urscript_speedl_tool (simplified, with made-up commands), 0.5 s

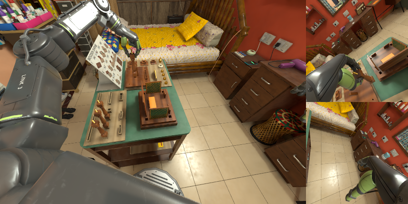R 424 235 192, 0 100 0, 55 0 84, 96, tips 15 -12 123, 21 106 124, 4 106 125, -13 107 122, -28 104 102. L -112 279 567, 0 100 -1, -99 0 -13, 20, tips 15 -27 124, 24 -63 126, 6 -63 125, -10 -43 56, -22 -42 51. Base. Head 18 50. Camera 1353, 0 77 64, 100 0 0

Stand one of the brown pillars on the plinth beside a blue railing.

right: speedl(in_tool([-0.001, 0.000, 0.000, 0.00, 0.00, 0.00]), a=5)
right: rq_move(0)
right: set_thumb([0.000, 0.000, 0.000])
right: set_index([0.000, 0.000, 0.000])
right: set_middle([0.000, 0.000, 0.000])
right: set_ring([0.000, 0.000, 0.000])
right: set_little([0.000, 0.000, 0.000])
left: speedl(in_tool([0.028, -0.208, -0.086, -0.01, -0.01, -0.01]), a=5)
left: rq_move(241)
left: set_thumb([0.000, 0.002, 0.001])
left: set_index([-0.001, 0.002, -0.003])
left: set_middle([0.000, 0.000, 0.000])
left: set_ring([0.000, 0.000, 0.000])
left: set_little([0.000, 0.000, 0.000])
set_base([0.000, 0.000, 0.000])
set_head([0.00, 0.00])
